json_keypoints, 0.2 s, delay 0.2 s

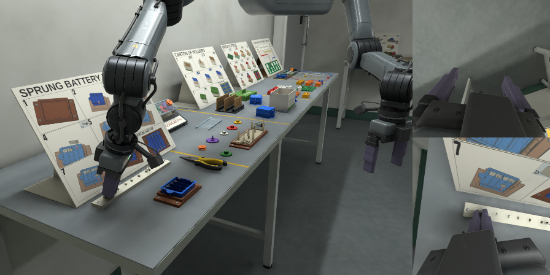R 325 -709 31, -28 -23 -93, -86 50 13, 6. L 494 -18 37, 0 0 -100, 0 -100 0, 94. Base. Camera 1026 -761 400, -86 37 -34, 40 92 -1
{"right": {"points": [358.4, -681.3, 142.7, 336.1, -715.0, 29.0, 314.2, -702.2, 32.4]}, "left": {"points": [493.7, -17.7, 157.4, 493.7, -74.7, 37.4, 493.7, 39.3, 37.5]}, "base": [0.0, 0.0, 0.000]}

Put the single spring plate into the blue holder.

{"right": {"points": [357.8, -681.2, 149.7, 335.7, -714.9, 35.9, 312.8, -701.3, 39.4]}, "left": {"points": [493.7, -17.6, 157.3, 493.7, -74.6, 37.3, 493.7, 39.4, 37.3]}, "base": [0.1, 0.0, 0.000]}
